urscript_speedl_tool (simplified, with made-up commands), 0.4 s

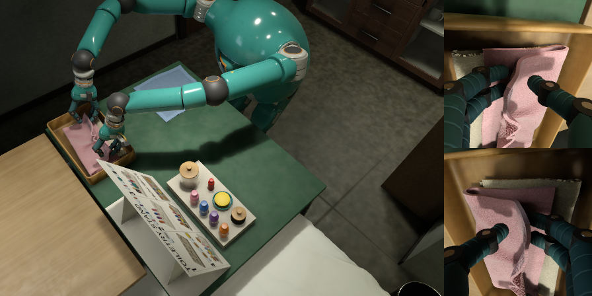R -476 998 833, -17 93 -33, 73 34 59, 20, tips 0 -19 145, 12 18 147, -12 18 147. L -363 998 684, -34 93 -14, -66 -35 -66, 20, tips 0 19 145, 12 -18 146, -12 -18 146. Base. Camera 1057, 4 81 58, 100 -5 0

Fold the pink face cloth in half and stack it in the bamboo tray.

right: speedl(in_tool([-0.003, 0.005, -0.018, 0.06, -0.01, -0.01]), a=5)
right: rq_move(214)
right: set_thumb([0.000, 0.000, 0.000])
right: set_index([0.000, 0.000, 0.000])
right: set_middle([0.000, 0.000, 0.000])
left: speedl(in_tool([-0.003, -0.013, -0.017, -0.06, 0.00, 0.01]), a=5)
left: rq_move(214)
left: set_thumb([0.000, 0.000, 0.000])
left: set_index([0.000, 0.000, 0.000])
left: set_middle([0.000, 0.000, 0.000])
set_base([0.000, 0.000, 0.000])
